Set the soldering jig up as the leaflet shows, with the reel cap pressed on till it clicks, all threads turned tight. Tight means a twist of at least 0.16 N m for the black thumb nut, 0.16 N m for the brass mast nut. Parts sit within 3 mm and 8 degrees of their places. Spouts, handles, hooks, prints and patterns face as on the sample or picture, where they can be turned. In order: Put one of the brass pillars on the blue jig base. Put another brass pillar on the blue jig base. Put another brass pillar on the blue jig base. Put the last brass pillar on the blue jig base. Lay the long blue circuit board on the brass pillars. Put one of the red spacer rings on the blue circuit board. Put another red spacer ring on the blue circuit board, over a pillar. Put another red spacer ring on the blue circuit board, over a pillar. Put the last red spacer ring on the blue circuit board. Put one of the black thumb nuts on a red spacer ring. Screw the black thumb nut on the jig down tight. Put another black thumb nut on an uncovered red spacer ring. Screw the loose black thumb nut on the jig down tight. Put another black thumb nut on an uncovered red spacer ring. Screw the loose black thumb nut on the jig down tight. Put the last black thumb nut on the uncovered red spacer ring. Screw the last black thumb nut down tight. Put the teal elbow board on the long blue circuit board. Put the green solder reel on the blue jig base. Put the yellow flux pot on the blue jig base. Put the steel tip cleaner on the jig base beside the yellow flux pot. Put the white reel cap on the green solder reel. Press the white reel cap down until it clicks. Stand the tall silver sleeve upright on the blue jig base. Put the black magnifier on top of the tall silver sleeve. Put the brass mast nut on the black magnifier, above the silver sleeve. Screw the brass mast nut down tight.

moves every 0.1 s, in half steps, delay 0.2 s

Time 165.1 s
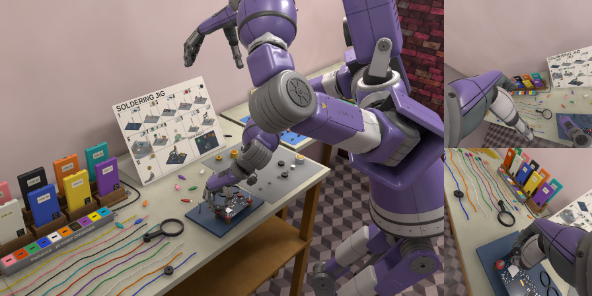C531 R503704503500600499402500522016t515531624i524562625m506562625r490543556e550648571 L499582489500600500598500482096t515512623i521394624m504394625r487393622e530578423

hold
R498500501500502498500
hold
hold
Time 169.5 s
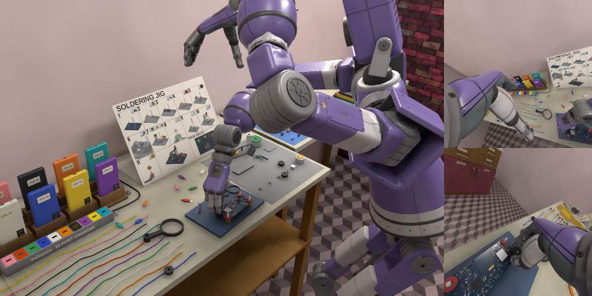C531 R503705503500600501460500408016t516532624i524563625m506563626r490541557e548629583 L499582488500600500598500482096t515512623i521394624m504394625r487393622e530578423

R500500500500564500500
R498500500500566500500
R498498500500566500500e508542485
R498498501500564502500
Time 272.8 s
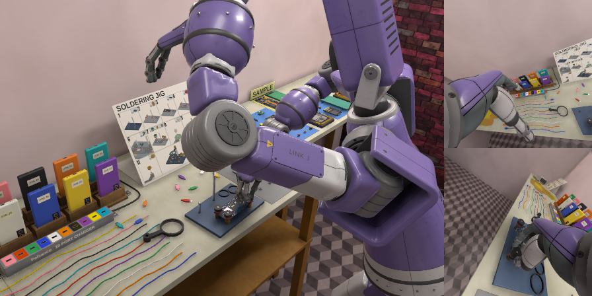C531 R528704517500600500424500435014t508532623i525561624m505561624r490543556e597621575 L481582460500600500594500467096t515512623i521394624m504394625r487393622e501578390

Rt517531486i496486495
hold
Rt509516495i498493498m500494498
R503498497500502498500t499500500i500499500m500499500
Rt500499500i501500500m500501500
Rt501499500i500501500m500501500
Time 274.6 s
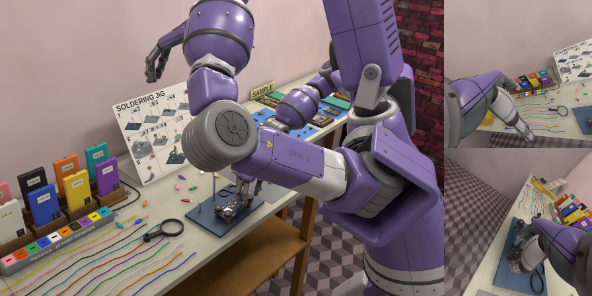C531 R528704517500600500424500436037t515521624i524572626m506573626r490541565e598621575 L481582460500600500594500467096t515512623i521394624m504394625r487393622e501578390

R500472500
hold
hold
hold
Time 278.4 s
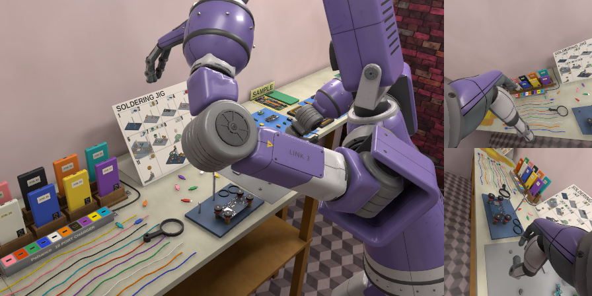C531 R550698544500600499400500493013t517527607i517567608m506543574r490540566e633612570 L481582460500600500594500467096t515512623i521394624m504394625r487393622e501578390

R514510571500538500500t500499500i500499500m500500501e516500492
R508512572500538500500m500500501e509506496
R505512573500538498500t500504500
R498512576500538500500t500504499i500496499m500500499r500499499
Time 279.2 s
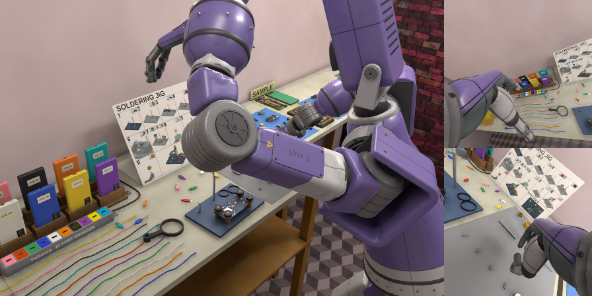C531 R553704574500600499411500546004t518532605i519559605m506543573r490540564e637612568 L481582460500600500594500467096t515512623i521394624m504394625r487393622e501578390

R475512568500538500500
R472512567500538500500
R467514562500536500500
R469514550502530500500
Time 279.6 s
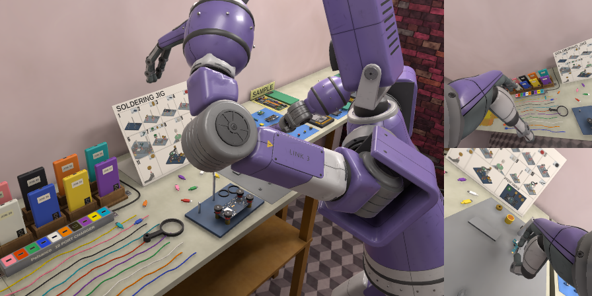C531 R549706589500600499427501568008t518530606i518563607m506543574r490540566e630614571 L481582460500600500594500467096t515512623i521394624m504394625r487393622e501578390

R475514535502524499500
R485508519
R494504507500504500500
hold
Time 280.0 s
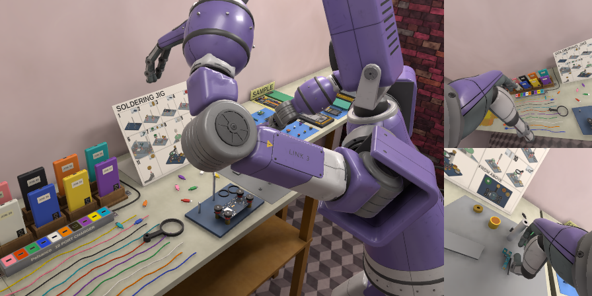C531 R543709598500600500442501582008t518530606i518563607m506543574r490540566e619616574 L481582460500600500594500467096t515512623i521394624m504394625r487393622e501578390

hold
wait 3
R502500499
hold
hold
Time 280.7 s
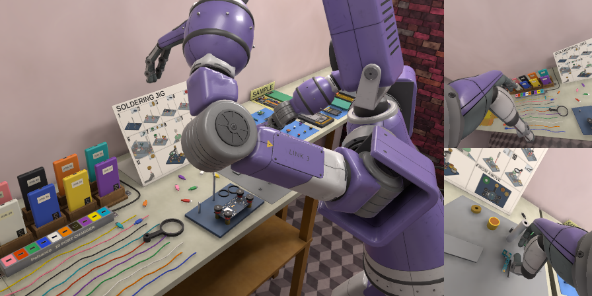C531 R543709599500600500442500582008t518530606i518563607m506543574r490540566e618616574 L481582460500600500594500467096t515512623i521394624m504394625r487393622e501578390

hold
R491512494502500500500
R484522488503500503500
R484526488
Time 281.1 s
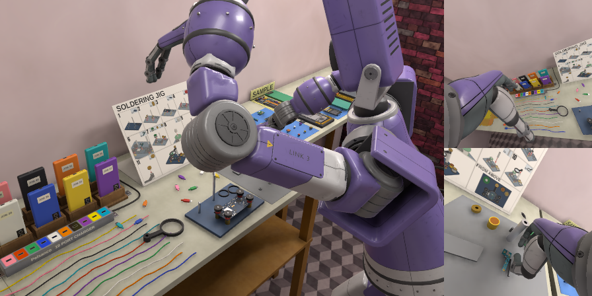C531 R543709598500600500442500582008t518530606i518563607m506543574r490540566e618616574 L481582460500600500594500467096t515512623i521394624m504394625r487393622e501578390

R491524494502500500500
R496522499
R500520500
R500512500
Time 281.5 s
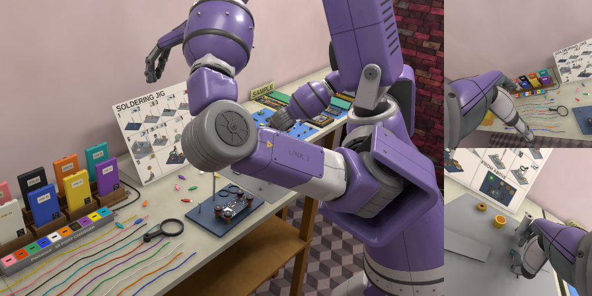C531 R540715597499600501442498582008t518530606i518563607m506543574r490540566e612618575 L481582460500600500594500467096t515512623i521394624m504394625r487393622e501578390

hold
hold
R500500500t500503500i500498500
Rt500505500i501496500
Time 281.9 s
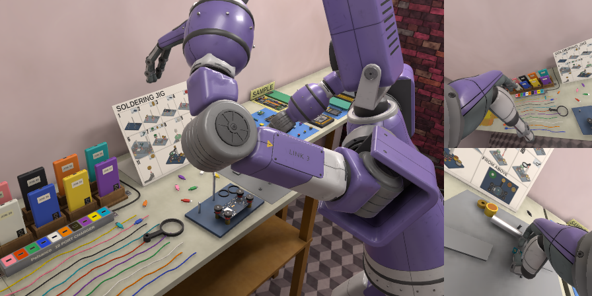C531 R540717597499600501442498582008t518530606i518563607m506543574r490540566e611619575 L481582460500600500594500467096t515512623i521394624m504394625r487393622e501578390

Ri501495500
Ri501495500
Ri500495500
Rt500501500i500495500
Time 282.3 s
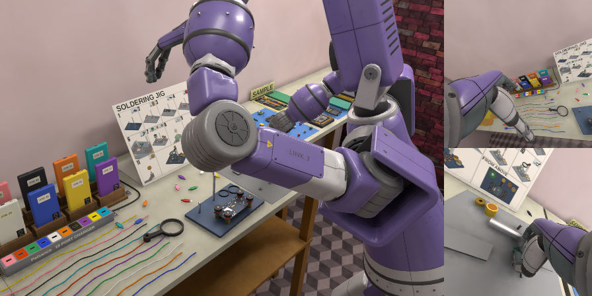C531 R540717597499600501442498582002t518534606i519559608m506543574r490540566e611619575 L481582460500600500594500467096t515512623i521394624m504394625r487393622e501578390

Rt500502500i500495500
Rt500499499i500500499m500500499r500500499
Ri500500499m500500498r500500498
Rm500500497r500500497
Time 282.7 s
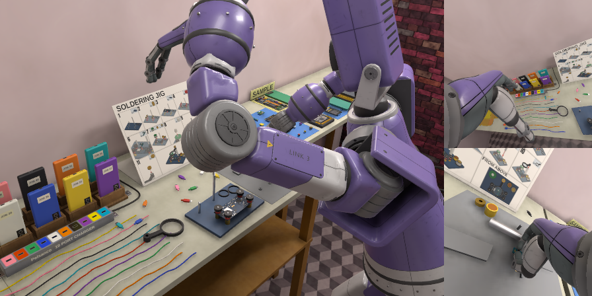C531 R540716597499600502442498582000t517535607i519556608m506543574r490540566e611619575 L481582460500600500594500467096t515512623i521394624m504394625r487393622e501578390

Rt500502500i500498500
Rm500500498
hold
hold
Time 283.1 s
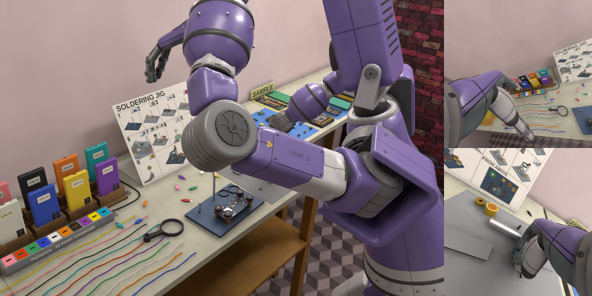C531 R540717597499600502442498582000t517534606i519556608m506543571r490540563e611619575 L481582460500600500594500467096t515512623i521394624m504394625r487393622e501578390

R500500500r500501499
R500494500
R500486498
R500476490
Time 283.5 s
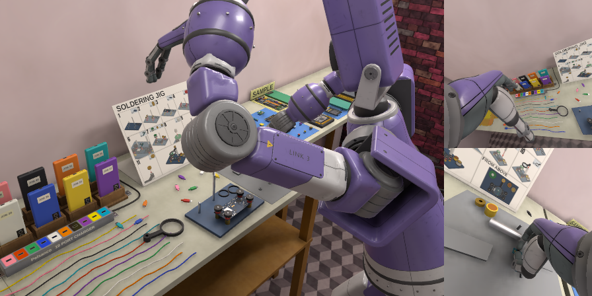C531 R540716597499600501442498582000t517535607i519556608m507543571r490541562e612618575 L481582460500600500594500467096t515512623i521394624m504394625r487393622e501578390

R500470473500498500500
R498468446500494500500
R495470419500492500500
R491474401500492500500
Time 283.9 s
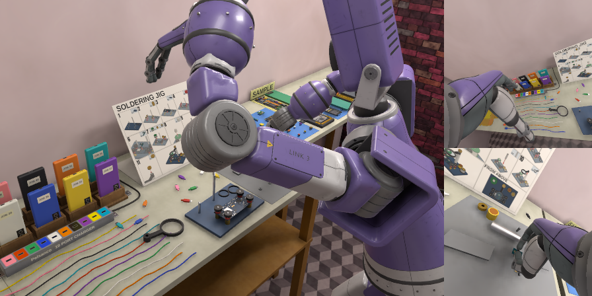C531 R541711593499600502442498581000t517535607i519555608m507543571r490541562e614617574 L481582460500600500594500467096t515512623i521394624m504394625r487393622e501578390

R486476394498492500500e483494504
R480478394498492500500e464500504
R475480397498492500500
R474486395499492498500
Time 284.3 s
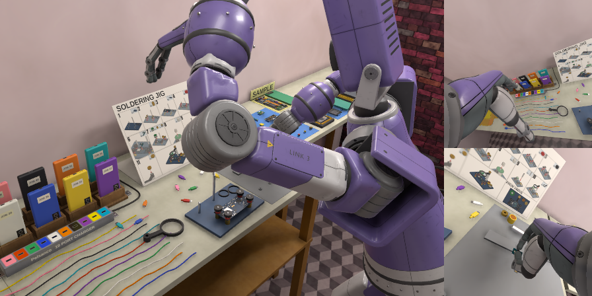C531 R538706573499600501437498578000t517535607i519555608m507543571r490541562e615617574 L481582460500600500594500467096t515512623i521394624m504394625r487393622e501578390

R471484396499492498500
R467486397499492498500e416512498
R465488399500490500500e405512492
R459490398500490500500e397514486
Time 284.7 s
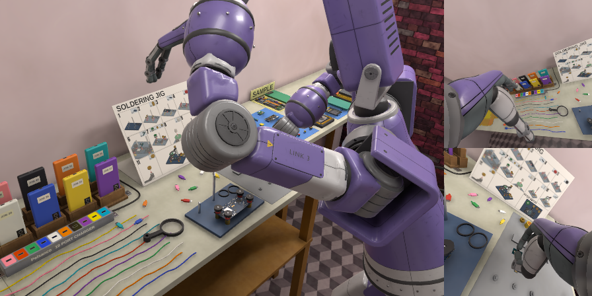C531 R533702551500600501433499574000t517535607i519555608m507543571r490541562e603618575 L481582460500600500594500467096t515512623i521394624m504394625r487393622e501578390

R456492399498492500500e393518474
R454496401498492500500e393520466
R451500404498490500500e393520456
R451510414500492500500
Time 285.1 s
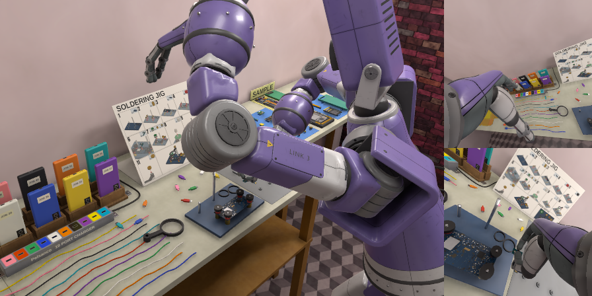C531 R524700531500600500428500570000t517535607i519555608m507543571r490541562e583621572 L481582460500600500594500467096t515512623i521394624m504394625r487393622e501578390

R452522427500492500500
R468532451
R485534478
R495522495
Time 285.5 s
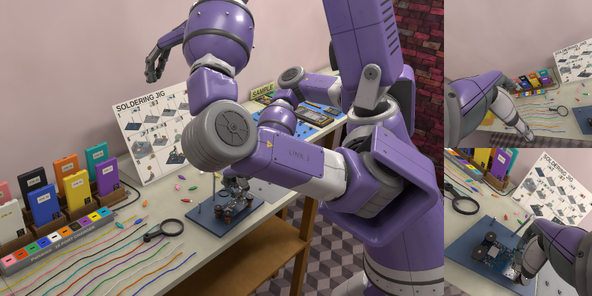C531 R514703514500600500424500565000t517535607i519555608m507543571r490541562e563627563 L481582460500600500594500467096t515512623i521394624m504394625r487393622e501578390

hold
hold
hold
hold
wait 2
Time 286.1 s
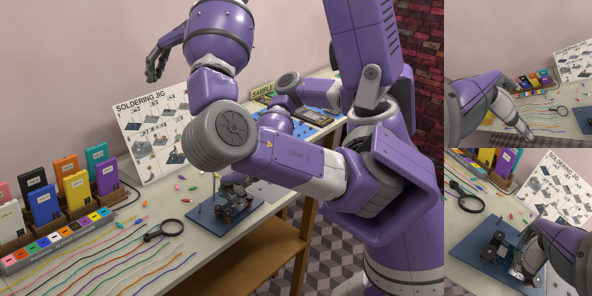C531 R513707512500600500424500565000t517535607i519555608m507543571r490541562e560630560 L481582460500600500594500467096t515512623i521394624m504394625r487393622e501578390

hold
R500502502
R500506502500502500500
R500508500500504500500
R500508500
R500506500
R500506500
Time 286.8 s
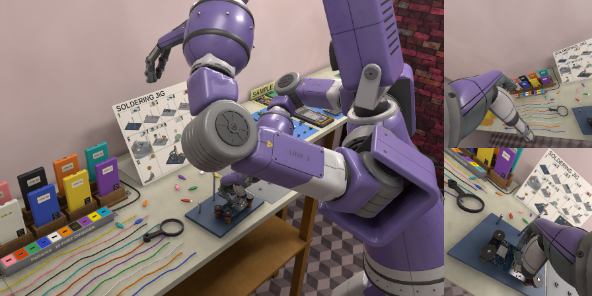C531 R513708512500600500425500566000t517535607i519555608m507543571r490541562e560631560 L481582460500600500594500467096t515512623i521394624m504394625r487393622e501578390

R500506500
R500506500
R502506500
R500500500
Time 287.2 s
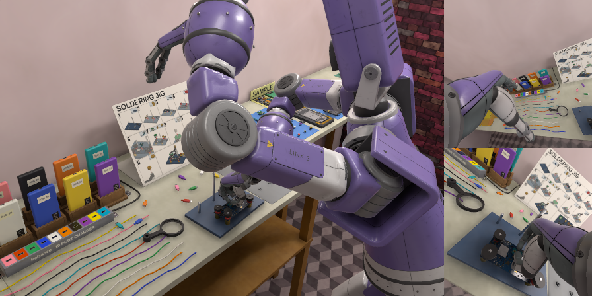C531 R513709512500600500425500567000t517535607i519555608m507543571r490541562e560632559 L481582460500600500594500467096t515512623i521394624m504394625r487393622e501578390

hold
hold
hold
hold
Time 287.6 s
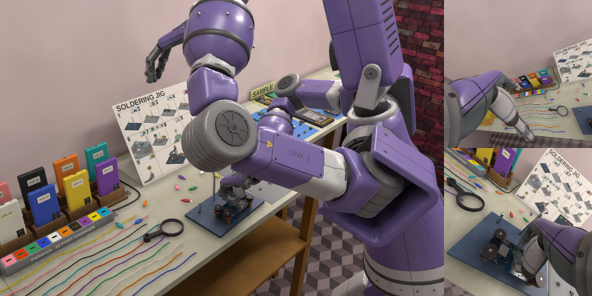C531 R513709512500600500425500567000t517535607i519555608m507543571r490541562e560632559 L481582460500600500594500467096t515512623i521394624m504394625r487393622e501578390

hold
R500492500
R502484500
R502486500
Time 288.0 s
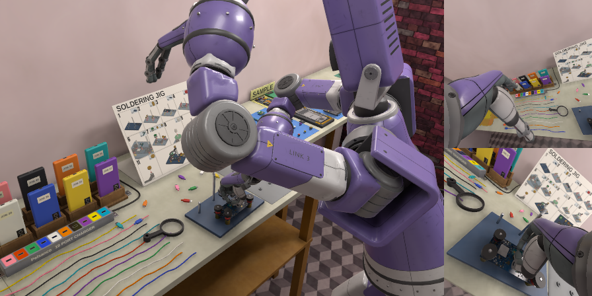C531 R513709512500600500425500567000t517535607i519555608m507543571r490541562e560632559 L481582460500600500594500467096t515512623i521394624m504394625r487393622e501578390

hold
hold
hold
R500502500495502503500
R502502500487508509500
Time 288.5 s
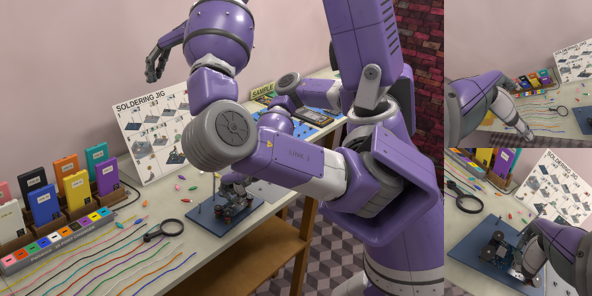C531 R513707512500600500425500567000t517535607i519555608m507543571r490541562e561631560 L481582460500600500594500467096t515512623i521394624m504394625r487393622e501578390

R504504501482512516500
R504506501479512518500
R501506502484510515500
R500506500
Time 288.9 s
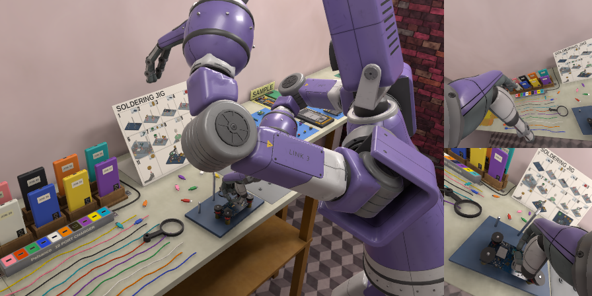C531 R513708512490599489430501571000t517535607i519555608m507543571r490541562e566633563 L481582460500600500594500467096t515512623i521394624m504394625r487393622e501578390

R500506500
R500506500498500500500
R500506500
R500506500
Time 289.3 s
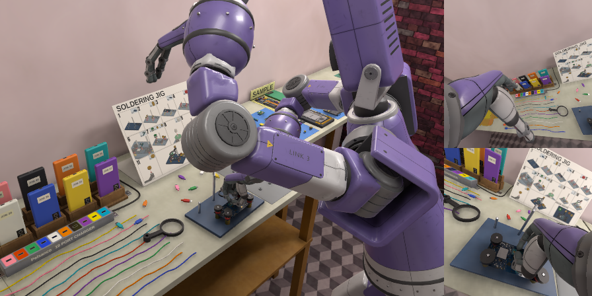C531 R513709512487598486432501573000t517535607i519555608m507543571r490541562e568634563 L481582460500600500594500467096t515512623i521394624m504394625r487393622e501578390

R500504500
R500504500
R500504500
hold
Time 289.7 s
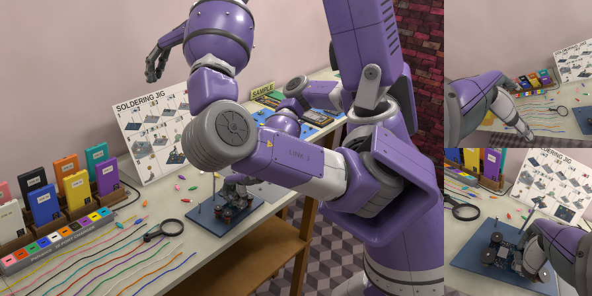C531 R513710512487598485432502573000t517535607i519555608m507543571r490541562e568634563 L481582460500600500594500467096t515512623i521394624m504394625r487393622e501578390

hold
hold
hold
Rt500499500i500499500
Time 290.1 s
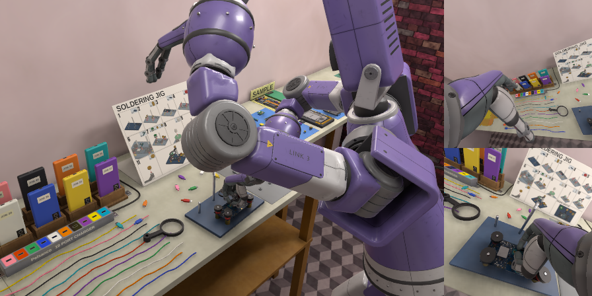C531 R513710512487598486432502573000t517535607i519555608m507543571r490541562e568635563 L481582460500600500594500467096t515512623i521394624m504394625r487393622e501578390

Ri500501500
Rt500498500i500502500
Rt500497500i500503500
Rt500497500i499506500m500500502r500500502
Rt500499500r500499503
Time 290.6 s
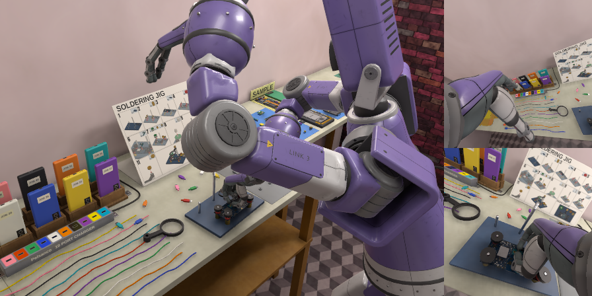C531 R513710512487598486432502573002t517533607i519557608m507543571r490541562e568635563 L481582460500600500594500467096t515512623i521394624m504394625r487393622e501578390

Rm500500502
Rm500500502r500499502
hold
R502488500502498499500e494488501
R505470503505498495500e493476504
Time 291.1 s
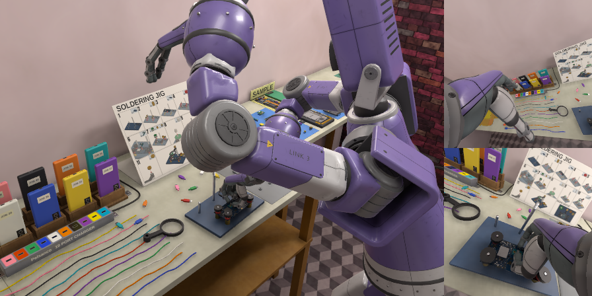C531 R513710512487598486432502573006t517532607i518562608m507543573r490540565e568635563 L481582460500600500594500467096t515512623i521394624m504394625r487393622e501578390

R508452516513496491500e496464509
R514438536521492482500e504452517
R514442546521488482500e512448519
R504456544513490487500
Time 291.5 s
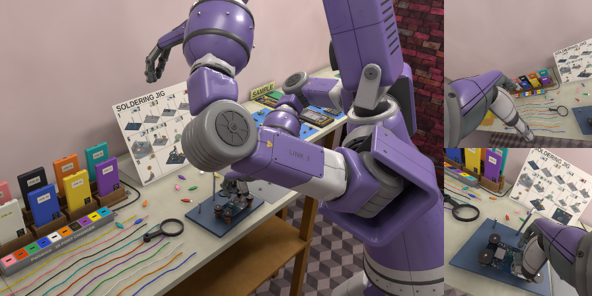C531 R514705514490599490431501572006t517532607i518562608m507543574r490540566e567630564 L481582460500600500594500467096t515512623i521394624m504394625r487393622e501578390

R496474532508494494500
R497490514
hold
hold
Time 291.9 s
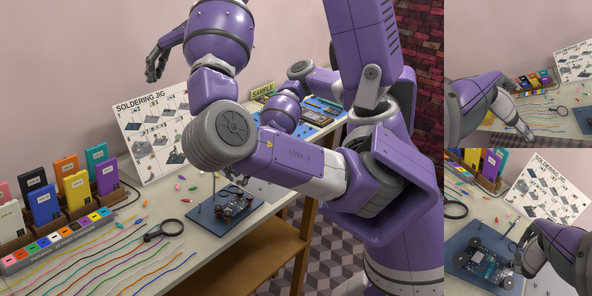C531 R516695522500600500426500567006t517532607i518562608m507543574r490540566e570622567 L481582460500600500594500467096t515512623i521394624m504394625r487393622e501578390

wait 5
Rt500499501i500501502m500500501
Rt501493508i499510511m499501512
Rt501479517i501525517m498512533
Rt501465516i504537513m499542547
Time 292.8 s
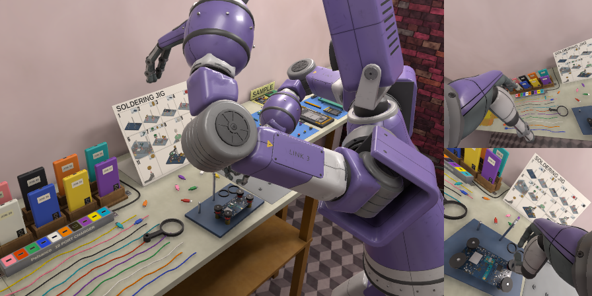C531 R516695523500600500426500567007t517531607i518563610m507543575r490540566e570622568 L481582460500600500594500467096t515512623i521394624m504394625r487393622e501578390

Rt498466509i504530505m500555539
Rt498477501i505516500m502550518
Rt497488498i504507499m501528503
Rm501512499
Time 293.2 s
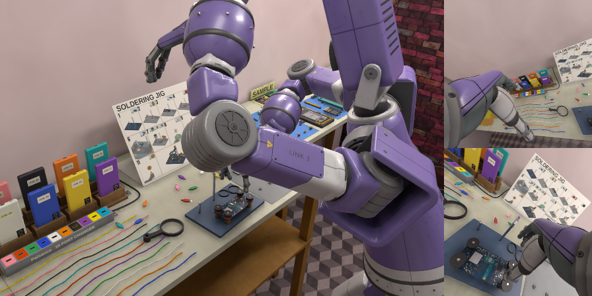C531 R516695523500600500426500567084t517495625i521601625m505587625r490540566e570622568 L481582460500600500594500467096t515512623i521394624m504394625r487393622e501578390

Ri501502499
Rm500502500
hold
hold
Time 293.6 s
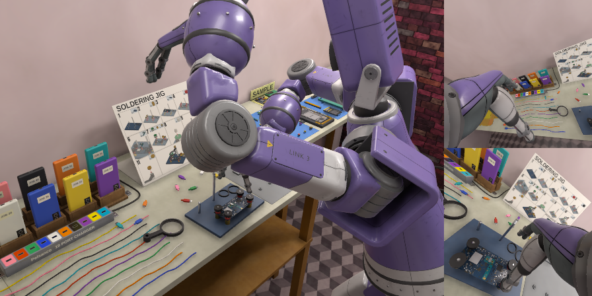C531 R516695523500600500426500567096t515488623i524604625m506606625r490540566e570622568 L481582460500600500594500467096t515512623i521394624m504394625r487393622e501578390

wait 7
R504496517500496500500t500505501i500502499m500499500
R509490539500492500500t500511502i500496500m500493500
R516490570500486500500t500516501i500491500m500488500
R523496592500480500500t500514500m500488500
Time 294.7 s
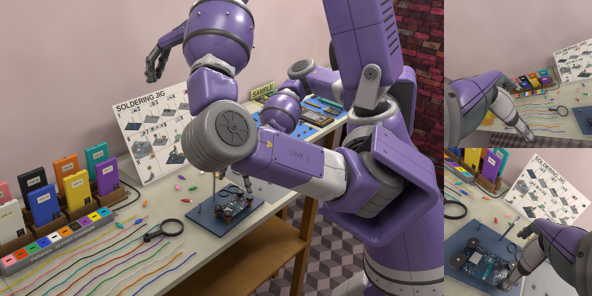C531 R516695524500600500425500566096t515489623i523601626m506606625r490540566e572622568 L481582460500600500594500467096t515512623i521394624m504394625r487393622e501578390

R528504607500478500500t500510500m500488500e623474527
R527506611500476500500t500504500i501495499m500490500e621476517
R526506613500476500500t500502500i500498499m500495500e614482507
R529508612500476500500i500497500m500496500
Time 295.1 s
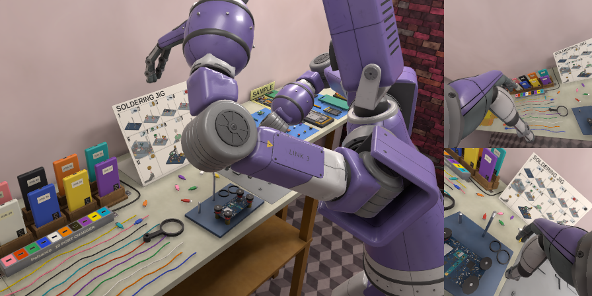C531 R521694541500600500418500557072t515506624i523592626m506593625r490540566e592617575 L481582460500600501594500467096t515512623i521394624m504394625r487393622e501578390

R527510609500476500500t500501500i500497500
R527508611500476500500t500503500i500499500r500500499
R526510613500476500500t500501500i500499500r500500501
R527510611500476500500t500502500m500499500r500501500
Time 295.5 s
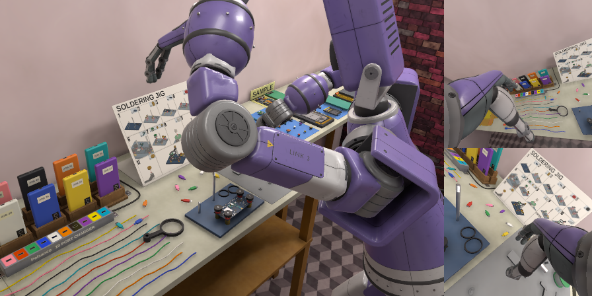C531 R526696564501600500409501542065t515508624i524588626m506586625r490540566e613614575 L481582460500600500594500467096t515512623i521394624m504394625r487393622e501578390

R525510603500478500500t500499500i500498500m501500500r500500501
R526508599500478500500m500501500
R523508592500480500500m500501500
R521510593502480500500
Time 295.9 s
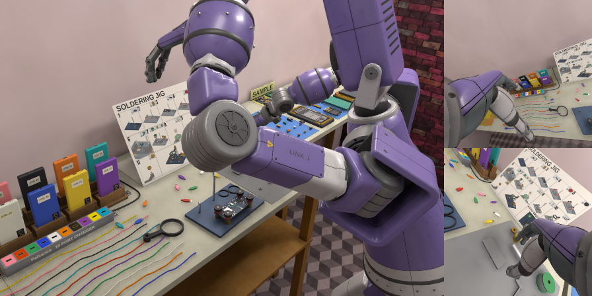C531 R532698586501600500404501526062t515509624i524587626m506585625r490540566e620614574 L481582460500600501594500467096t515512623i521394624m504394625r487393622e501578390

R521512593502480500500
R524514596500478500500
R521514591500478500500
R514512571500484502500
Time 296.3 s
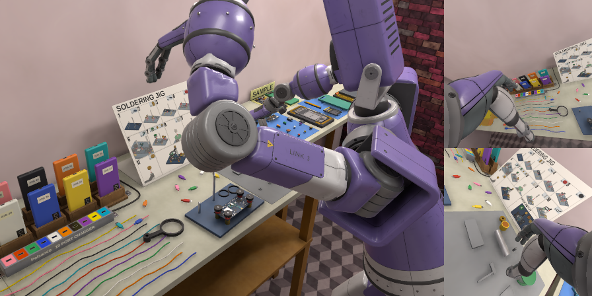C531 R537700606501600500401501513062t515508624i524585626m506586625r490540566e616615574 L481582460500600501594500467096t515512623i521394624m504394625r487393622e501578390

R509512547501490502500
R505508522
R502502507
hold
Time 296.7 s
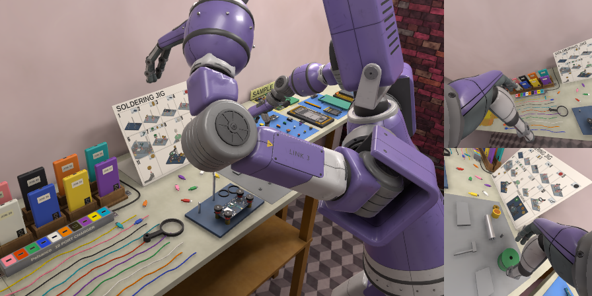C531 R540703621500600500400500501062t515508624i524585626m506586625r490540566e606620575 L481582460500600500594500467096t515512623i521394624m504394625r487393622e501578390

hold
R501516496
R500530492e499520498
R500534492e497524497
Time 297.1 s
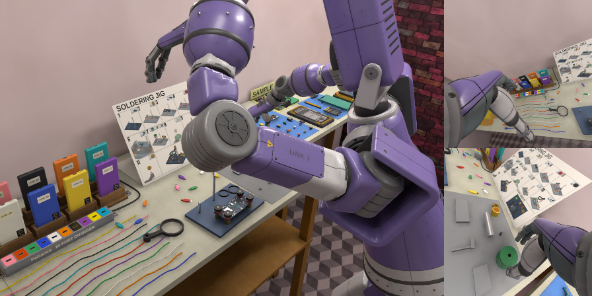C531 R540703621500600500400500501062t515508624i524585626m506586625r490540566e606620575 L481582460500600500594500467096t515512623i521394624m504394625r487393622e501578390

R501532496t500503500i500498500m500497500e495526497
R500532500500498500500t500508500i500492500m500492500
R500530500t500512500i500489500m500488500
R500518500t500511500i500488500m500488500
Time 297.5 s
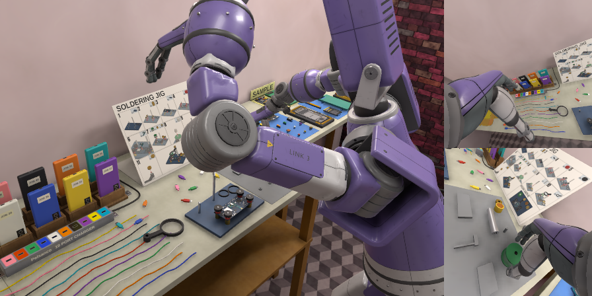C531 R540710620500600500400500501060t515509624i524584626m506585625r490540566e605624574 L481582460500600500594500467096t515512623i521394624m504394625r487393622e501578390

R500506500t500510500i500495500m500493500
Rt500503500i500494500m500495500
Rt500498500i500499500m500495500
Rt500501499i500497499m500498499
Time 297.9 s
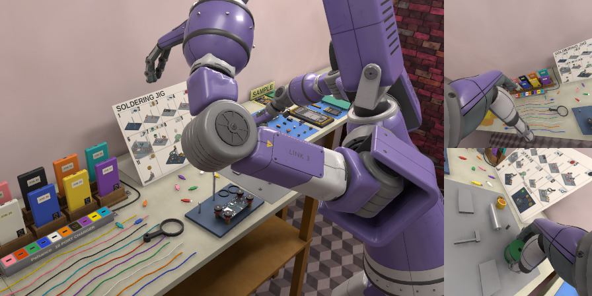C531 R540713620500600500400500500037t515521625i524573626m506572626r490540566e603627574 L481582460500600500594500467096t515512623i521394624m504394625r487393622e501578390

Rt500508498i500497499m500498499r500500498e504506499
Rt501514498i499494499m500497499r500500497
R502496500m500496499
R497482497i499493499m500495498r500500497
